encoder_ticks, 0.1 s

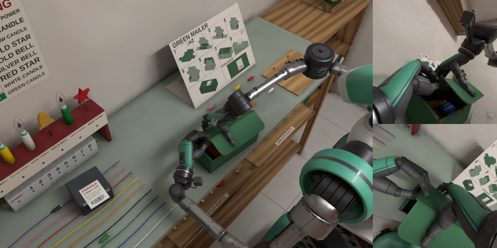R joints 102 -2 -93 80 68 -86 89, 482 152 122, -21 3 -98, 97 -9 -21, 96, tips 15 -34 108, 21 115 118, 4 118 117, -12 114 117, -28 109 99. L joints 13 38 -1 90 140 -63 -41, 494 204 143, -4 -98 -20, -77 16 -61, 0, tips 13 -41 124, 20 -55 124, 5 -57 122, -12 -60 120, -27 -57 109. Torso joints 219. Base. Camera 9 809 1142, 45 -46 -76, -72 -69 0
3204,2020,989,2953,2827,1069,3060,96,15,-34,108,21,115,118,4,118,117,-12,114,117,-28,109,99,2201,2482,2031,3071,3642,1335,1583,0,13,-41,124,20,-55,124,5,-57,122,-12,-60,120,-27,-57,109,219,0,0,2048

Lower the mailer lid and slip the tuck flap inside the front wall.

3187,2023,996,2970,2784,1059,3073,96,15,-31,110,21,115,118,4,118,117,-12,114,118,-28,111,98,2200,2484,2031,3072,3643,1338,1587,0,21,-72,108,20,-47,120,5,-50,118,-11,-54,117,-28,-58,109,220,0,0,2048
